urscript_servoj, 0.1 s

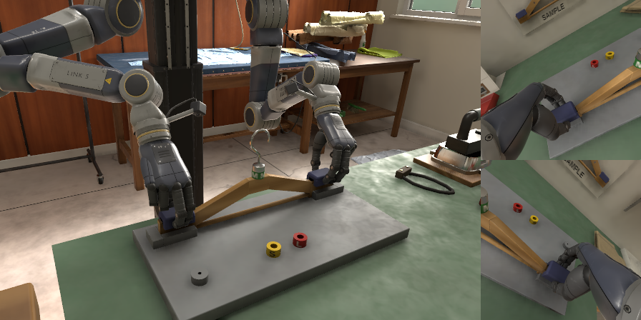R joints 68 71 -108 115 32 -62 63, 458 -221 72, 1 0 -100, 100 -1 1, 30, tips 15 24 124, 23 68 125, 6 69 125, -10 43 56, -22 42 51. L joints -12 8 10 114 8 -84 7, 461 134 76, -1 -22 -98, -100 1 0, 30, tips 14 -24 124, 23 -69 125, 6 -69 125, -10 -43 56, -22 -41 51. Torso joints 581. Base. Camera 1013 -424 455, -78 47 -42, 51 86 3
servoj([1.1794, 1.2320, -1.8796, 2.0054, 0.5581, -1.0881, 1.0922]) # right
rq_move(175) # right
set_thumb([0.015, 0.024, 0.124]) # right
set_index([0.023, 0.068, 0.125]) # right
set_middle([0.006, 0.069, 0.125]) # right
set_ring([-0.010, 0.043, 0.056]) # right
set_little([-0.022, 0.042, 0.051]) # right
servoj([-0.2174, 0.1413, 0.1761, 1.9837, 0.1369, -1.4652, 0.1285]) # left
rq_move(175) # left
set_thumb([0.014, -0.024, 0.124]) # left
set_index([0.023, -0.069, 0.125]) # left
set_middle([0.006, -0.069, 0.125]) # left
set_ring([-0.010, -0.043, 0.056]) # left
set_little([-0.022, -0.041, 0.051]) # left
set_torso([0.581])
set_base([0.000, 0.000, 0.0000])

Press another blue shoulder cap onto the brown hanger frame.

servoj([1.1809, 1.2150, -1.8952, 1.9946, 0.5358, -1.0787, 1.0948]) # right
rq_move(215) # right
set_thumb([0.017, 0.053, 0.113]) # right
set_index([0.022, 0.052, 0.120]) # right
set_middle([0.005, 0.054, 0.120]) # right
set_little([-0.021, 0.041, 0.052]) # right
servoj([-0.2194, 0.1247, 0.1746, 1.9733, 0.1380, -1.4386, 0.1291]) # left
rq_move(214) # left
set_thumb([0.017, -0.054, 0.114]) # left
set_index([0.021, -0.052, 0.120]) # left
set_middle([0.005, -0.054, 0.119]) # left
set_ring([-0.010, -0.044, 0.056]) # left
set_little([-0.021, -0.041, 0.051]) # left
set_base([0.000, 0.000, -0.0002])
